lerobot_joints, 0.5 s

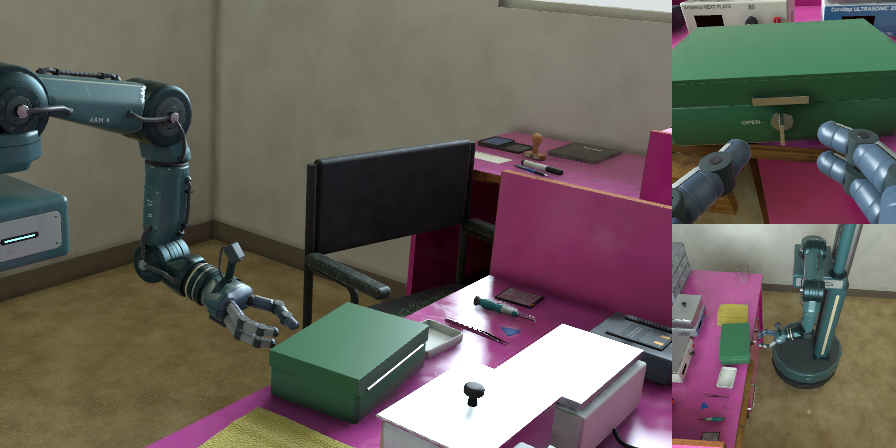R joints -86 -3 90 93 80 -77 94, 292 428 44, 96 14 -24, 14 -99 0, 37, tips 0 -26 122, 10 25 123, -10 25 123. Torso joints 705. Camera 1046 -413 571, -59 75 -31, 77 63 5
{"j1.pos": -86.0, "j2.pos": -2.9, "j3.pos": 90.3, "j4.pos": 93.4, "j5.pos": 80.0, "j6.pos": -76.8, "j7.pos": 94.1, "grip.pos": 35, "thumb_x.pos": 0.0, "thumb_y.pos": -26.2, "thumb_z.pos": 122.4, "index_x.pos": 9.7, "index_y.pos": 25.4, "index_z.pos": 122.9, "middle_x.pos": -9.7, "middle_y.pos": 25.4, "middle_z.pos": 122.9, "t1.pos": 705.5}

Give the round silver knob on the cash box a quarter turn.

{"j1.pos": -83.0, "j2.pos": -2.0, "j3.pos": 97.7, "j4.pos": 82.5, "j5.pos": 77.0, "j6.pos": -79.0, "j7.pos": 90.5, "grip.pos": 20, "thumb_x.pos": 0.0, "thumb_y.pos": -17.0, "thumb_z.pos": 122.4, "index_x.pos": 9.7, "index_y.pos": 17.1, "index_z.pos": 122.9, "middle_x.pos": -9.7, "middle_y.pos": 17.1, "middle_z.pos": 122.9, "t1.pos": 705.5}
